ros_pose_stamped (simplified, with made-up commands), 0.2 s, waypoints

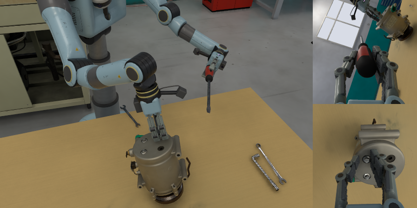R 612 -451 231, 30 -2 -95, 48 -86 17, 24. L 639 -83 253, 11 -98 14, -22 -17 -96, 30. Camera 851 -938 824, -35 67 -65, 88 47 1
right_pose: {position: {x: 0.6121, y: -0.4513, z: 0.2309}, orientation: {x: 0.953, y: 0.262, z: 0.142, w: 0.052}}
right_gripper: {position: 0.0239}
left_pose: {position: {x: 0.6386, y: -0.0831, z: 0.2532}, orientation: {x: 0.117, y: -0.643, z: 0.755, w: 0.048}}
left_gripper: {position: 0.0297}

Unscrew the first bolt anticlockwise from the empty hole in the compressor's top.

right_pose: {position: {x: 0.6118, y: -0.4544, z: 0.2290}, orientation: {x: 0.955, y: 0.259, z: 0.136, w: 0.049}}
right_gripper: {position: 0.0040}
left_pose: {position: {x: 0.6376, y: -0.0835, z: 0.2537}, orientation: {x: 0.113, y: -0.640, z: 0.758, w: 0.047}}
left_gripper: {position: 0.0010}
